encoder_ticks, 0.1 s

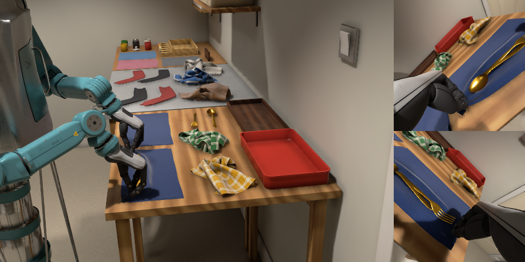R joints -3 18 -30 118 -8 -78 39, 354 -158 27, -9 0 -100, 99 -6 -9, 0, tips 14 50 123, 22 45 124, 6 49 125. L joints 13 30 -48 115 1 -76 51, 371 134 27, -8 1 -100, -99 6 8, 0, tips 15 -39 125, 21 -50 125, 5 -48 125. Torso joints 388. Base. Camera 347 -1220 603, 17 92 -37, 98 -19 -3
2018,2257,1708,3395,1962,1162,2487,0,14,50,123,22,45,124,6,49,125,2192,2386,1502,3355,2064,1184,2629,0,15,-39,125,21,-50,125,5,-48,125,388,0,0,2048

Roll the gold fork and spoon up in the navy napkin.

2029,2254,1712,3398,1977,1138,2478,0,15,44,124,22,50,125,4,51,126,2206,2380,1506,3355,2087,1159,2617,0,19,-74,108,19,-27,115,5,-38,119,388,0,0,2048
